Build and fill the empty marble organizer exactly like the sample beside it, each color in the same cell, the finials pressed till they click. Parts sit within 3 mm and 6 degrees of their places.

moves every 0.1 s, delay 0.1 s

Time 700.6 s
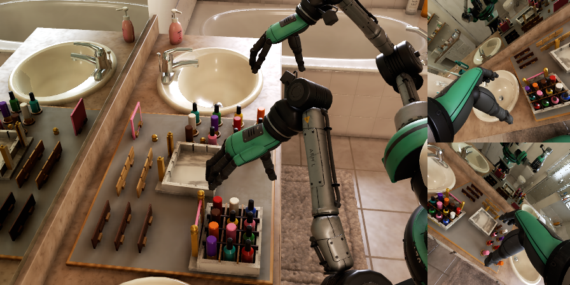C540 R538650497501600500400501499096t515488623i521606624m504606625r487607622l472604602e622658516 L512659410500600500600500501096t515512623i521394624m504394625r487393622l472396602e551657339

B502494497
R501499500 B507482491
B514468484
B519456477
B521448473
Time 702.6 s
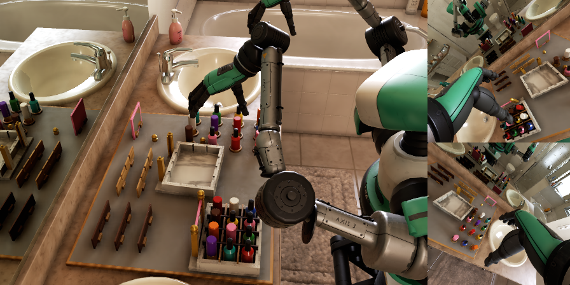C540 R540650549501600500401501513096t515488623i521606624m504606625r487607622l472604602e625658555 L501659465500600500599500488096t515512623i521394624m504394625r487393622l472396602e530657391

L496510481500499500500e495501476
L491520462500497500500e494498450
L488524450500496500500e497497439
L489522449500497500500e503495440
L491525451500497499500e508495441
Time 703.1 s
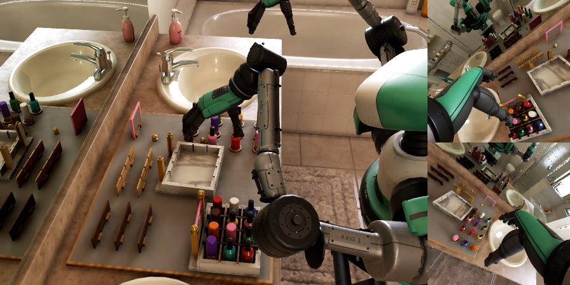C540 R540650549501600499401501513096t515488623i521606624m504606625r487607622l472604602e625658555 L497667450499600500600501492096t515512623i521394624m504394625r487393622l472396602e528656375

L490523453500497499500e510501447
L490524453500496500500
L489525452500496500500
L489523452500497500500
L489523452499497500500
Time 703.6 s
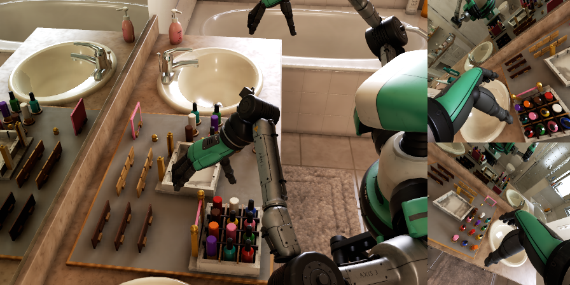C540 R540650549501600499401501513096t515488623i521606624m504606625r487607622l472604602e625658555 L492680425499600500600501498096t515512623i521394624m504394625r487393622l472396602e533660347

L490524452499497500500
L490524453500496500500e523515463
L491522458e523512468
L492518463500497500500e520509476
L494514472e516507482
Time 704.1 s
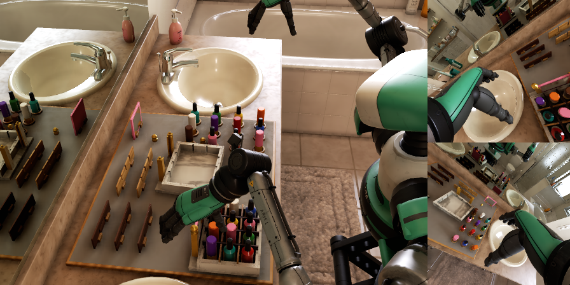C540 R540650549501600499401501513096t515488623i521606624m504606625r487607622l472604602e625658555 L487692401499600500600501503096t515512623i521394624m504394625r487393622l472396602e544669328

L495509481
L498505490499499500500
hold
hold
hold
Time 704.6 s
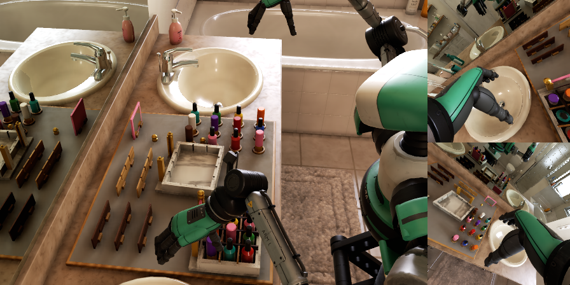C540 R540650549501600499401501513096t515488623i521606624m504606625r487607622l472604602e625658555 L485695394499600500600501505096t515512623i521394624m504394625r487393622l472396602e549671322

hold
R500500500
R498502502
R494509505498501500500
R486519509496503501500
R478529512494504501500e485526507
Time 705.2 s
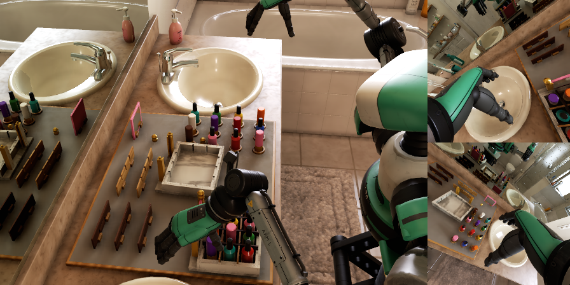C540 R538652550501600498401501514096t515488623i521606624m504606625r487607622l472604602e624659556 L485695394499600500600501505096t515512623i521394624m504394625r487393622l472396602e549671322

R468538511494504501500e481529506
R459546504494503501500e473533505 Le499501500
R451552493495502500500e465538503
R444549480497500501500e458536499 L499499500
R439548466499498501500e453532494
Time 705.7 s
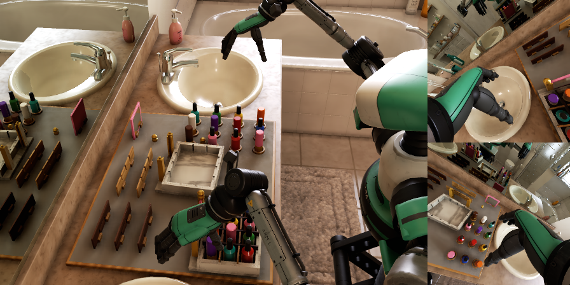C540 R518675551500599487402502519096t515488623i521606624m504606625r487607622l472604602e612676558 L485695394499600499600501505096t515512623i521394624m504394625r487393622l472396602e548671322

R438542452501495502500e448528488
R441533441504493503500e448521484
R448525436506492504500e451514481
R457518436507492505500e456509480
R466510441507492506500e464504481
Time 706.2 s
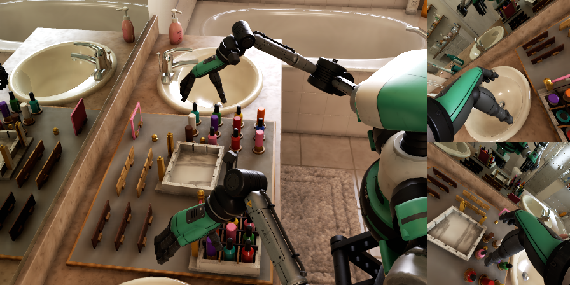C540 R488694524498600493400498508096t515488623i521606624m504606625r487607622l472604602e585689552 L485695394499600499600501505096t515512623i521394624m504394625r487393622l472396602e548671322

R475506450506493505500e472501484
R484502464505495505500e481499488
R492501481e490500494
R498500493
hold
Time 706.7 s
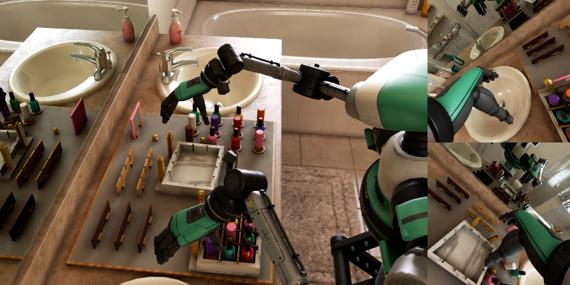C540 R478697505491600501400491499096t515488623i521606624m504606625r487607622l472604602e572689544 L485695394499600499600501505096t515512623i521394624m504394625r487393622l472396602e548671322

hold
hold
hold
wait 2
Ri501500500r500487501l500497502
Ri502500500m501500500r500460494l502476507
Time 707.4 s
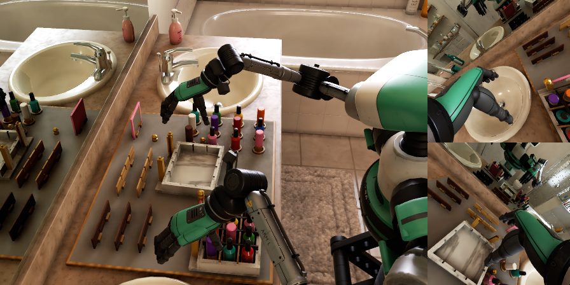C540 R478697505491600501400491499096t515488623i521606624m504606625r487606622l472604602e572690544 L485695394499600499600501505096t515512623i521394624m504394625r487393622l472396602e548671322

Ri502500500m502500500r502440468l506444494
Rm502500500r503451451l507441464
Rr502478455l504465454
Rr501496477l501493469
Rl500501487
